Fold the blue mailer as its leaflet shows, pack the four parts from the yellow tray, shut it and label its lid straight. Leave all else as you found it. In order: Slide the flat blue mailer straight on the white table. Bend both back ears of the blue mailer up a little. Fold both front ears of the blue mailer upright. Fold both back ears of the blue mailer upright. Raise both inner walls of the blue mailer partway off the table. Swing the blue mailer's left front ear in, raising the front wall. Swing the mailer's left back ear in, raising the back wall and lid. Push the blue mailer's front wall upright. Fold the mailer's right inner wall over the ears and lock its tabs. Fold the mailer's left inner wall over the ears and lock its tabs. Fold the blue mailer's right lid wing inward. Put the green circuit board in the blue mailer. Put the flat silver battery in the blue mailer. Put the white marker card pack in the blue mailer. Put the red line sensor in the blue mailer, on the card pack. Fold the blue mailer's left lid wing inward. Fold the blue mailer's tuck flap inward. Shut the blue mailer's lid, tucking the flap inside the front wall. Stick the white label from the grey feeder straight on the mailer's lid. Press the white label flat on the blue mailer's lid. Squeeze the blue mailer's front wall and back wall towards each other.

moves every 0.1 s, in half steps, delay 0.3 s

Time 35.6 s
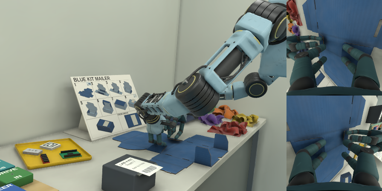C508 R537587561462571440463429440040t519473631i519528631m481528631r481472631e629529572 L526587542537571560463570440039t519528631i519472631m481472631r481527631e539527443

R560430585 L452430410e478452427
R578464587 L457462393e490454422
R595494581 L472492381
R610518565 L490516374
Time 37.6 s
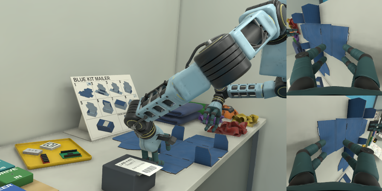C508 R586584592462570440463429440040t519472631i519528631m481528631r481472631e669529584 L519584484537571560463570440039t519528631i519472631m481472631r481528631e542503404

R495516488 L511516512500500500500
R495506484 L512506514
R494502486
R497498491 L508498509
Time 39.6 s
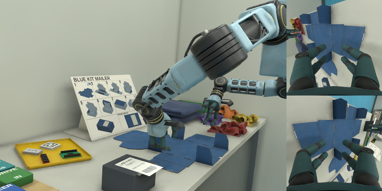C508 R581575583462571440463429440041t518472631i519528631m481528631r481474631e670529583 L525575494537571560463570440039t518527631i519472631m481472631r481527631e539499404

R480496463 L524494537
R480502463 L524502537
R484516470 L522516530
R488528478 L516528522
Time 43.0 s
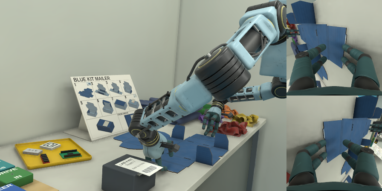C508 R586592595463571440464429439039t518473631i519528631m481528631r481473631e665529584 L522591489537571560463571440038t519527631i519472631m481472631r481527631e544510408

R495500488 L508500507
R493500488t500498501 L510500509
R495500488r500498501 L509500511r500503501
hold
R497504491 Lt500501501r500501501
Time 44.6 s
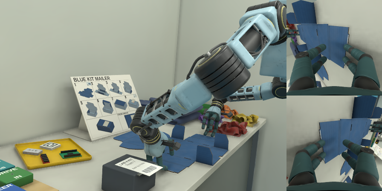C508 R585591593464571440463430439043t518470631i519528631m481528631r481469631e665530584 L523590490536572559462570439042t518530632i519472631m481472631r481531632e543509407

Lt500494499
Rt501505499r500508499 Lr500493499
L507498504t501494499
Lr500493499
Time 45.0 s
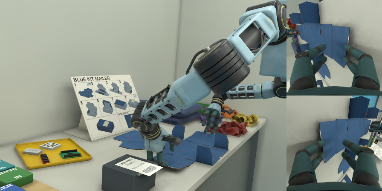C508 R585587593464571440463430439042t518470631i519528631m481528631r481469632e667529584 L523587490536571560462570439042t518531632i519472631m481472631r481531632e542506406

Rr500507499
Rr500507498 Lt501495499
Rt500503500
Lr500494500
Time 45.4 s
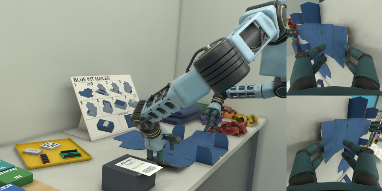C508 R585586593463571440463430439040t519472631i519528631m481528631r481471632e667529584 L523586490536571560462570439040t518529631i519472631m481472631r481529631e542506406

hold
R498492493 L508492507t501496500
R495478490 L510478509e492484498
R494466486t500501501 L512464514
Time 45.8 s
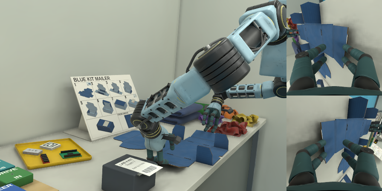C508 R585586593464571440463430439039t519473631i519528631m481528631r481472631e667529584 L523586490536571560462570439039t518528631i519472631m481472631r481528631e542506406

R493460483 L514460517
R490460478 L517458520
R485460473 L520460525t501498500
R487468475t500499500 L518468522t501499500r500497500
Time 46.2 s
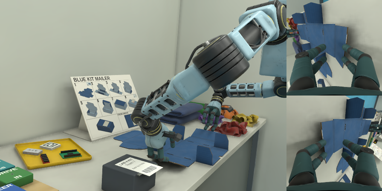C508 R585583592464571440463430439039t519473631i519528631m481528631r481472631e668528584 L524583491536572560462570439038t518527631i519472631m481472631r481527631e541503405

Rr500505499 Lt501500500
Rr500504499 Lt501501500r500498500
Rt500498500 Lt501502500r500499500
Rt500497500 Lr500499499
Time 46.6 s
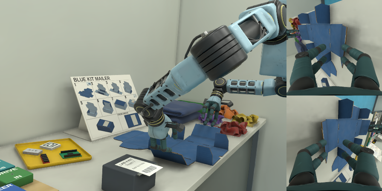C508 R583577589464571440463430439038t519474631i519528631m481528631r481473631e669528585 L526576495536571560463570439036t518525631i519472631m481472631r481526631e539499404

Lt501502500r500499499
R497494491t499497501r500504500 L508494509t501502500r500499499
R491486481t499497501 L515486519t501502500
R490484478r500504500 L516482522
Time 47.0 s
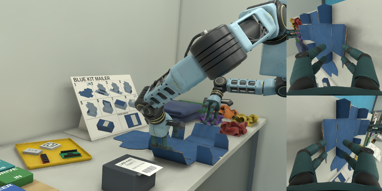C508 R582576588463571440463429439039t519474631i519528631m481528631r481473631e669528585 L526576495537571560463570440038t519526631i519472631m481472631r481527631e539499404

R493488483r500504499
hold
R499498496t500498500
Lr500497500
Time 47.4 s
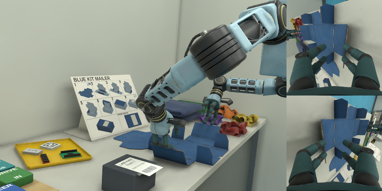C508 R581574586463571440463430439040t518472631i519528631m481528631r481472631e669528584 L527574497537571560463570439039t519528631i519472631m481472631r481529631e539499405

Lt500501501
R497496491 L508496509
R489492480 L515492519
R484488470t501500500 L520488529r500499500
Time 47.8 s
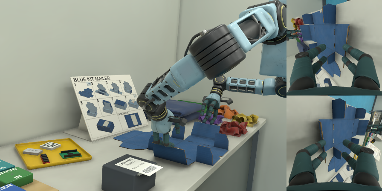C508 R581573585463571440463429440040t518472631i519528631m481528631r481472631e669528584 L528573498537571560463570440039t519528631i519472631m481472631r481529631e539499405

R481488465r500498500 L523488534r500501500
R480492463t500501500r500497501 L524492537t500499499r500502500
R478498462t500501500 L524498537
R481510467 L521510534
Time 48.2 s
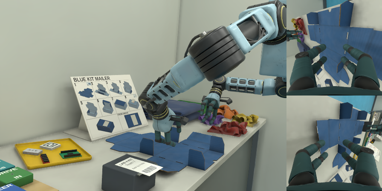C508 R579572583463571440463429440042t518471631i519528631m481528631r481475630e669529584 L530572501537571560463571440040t519529632i519472631m481472631r481526631e539500405

R485524473r500499500 L519524527
R494536486 L511534512
R502540499 L502538499
R509540511507500496500 L494540486492498506500
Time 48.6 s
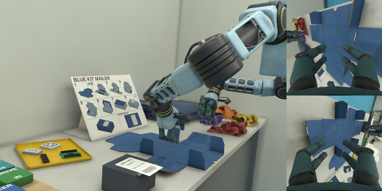C508 R575572576463571440464429440041t519471631i519528631m481528631r481473631e667530582 L533572507537571560463571440039t519528631i519472631m481472631r481528631e539504408

R515540519521500487500 L490540478479500513500
R513532519525500487500 L491532481477500514500
R509518513 L493518488484500512500
hold
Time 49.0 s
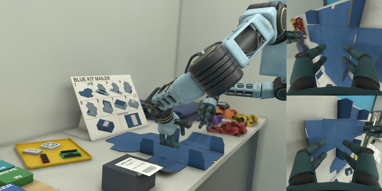C508 R575579575463571440463430439041t519472631i519528631m481528631r481472631e666531581 L534578508537571560463570439039t519528631i519472631m481472631r481528631e541509410

R504500501502502499500
hold
hold
L499498496498500499500
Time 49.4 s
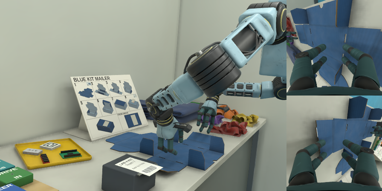C508 R576583578468579448460439432041t519472631i519528631m481528631r481472631e666531582 L532583505532579552458561433039t519528631i519472631m481472631r481528631e540509411

R502498501507500496500 L489498482493500504500
R502498501515500492500 L476498463484500510500
R502498499521500487500 L467498450479502513500
R502500499521502486500 L464500447477502514500
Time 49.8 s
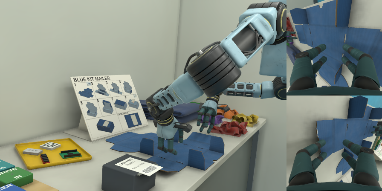C508 R576583578468579448459439432041t519472631i519528631m481528631r481472631e666531582 L532583505532580552458561432039t519528631i519472631m481472631r481528631e539509411

R501498498521502486500 L462500447477502514500
R502500499521502486500 L462500447476502516500
R502500499522502488500 L464498445477502514500
R502504499522502488500 L464500445477502514500
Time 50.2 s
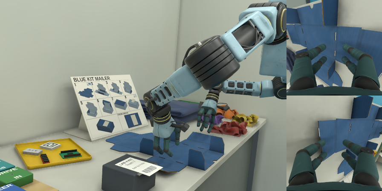C508 R577583578473586457455449427041t519472631i519528631m481528631r481472631e666530583 L527583498527586543455551427039t519528631i519472631m481472631r481528631e538504409

R502508499522502488500 L464504447477500514500
R504514501521500486500 L467514450477500514500
R505530504519500487500 L474534461481500513500
R505544506516500490500 L483550472484502510500
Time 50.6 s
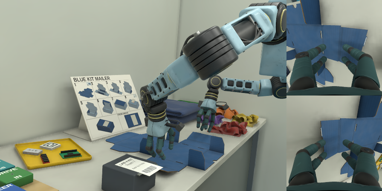C508 R577583578479593468450462422041t519472631i519528631m481528631r481472631e664530583 L520583489520593531450537422039t519528631i519472631m481472631r481528631e536499408

R505546504511500493500 L492552485
R504538501507500496500 L498540493493500504500
R500524494510500495500 L506524506489500507500
R495512484515500492500 L512512514486500510500
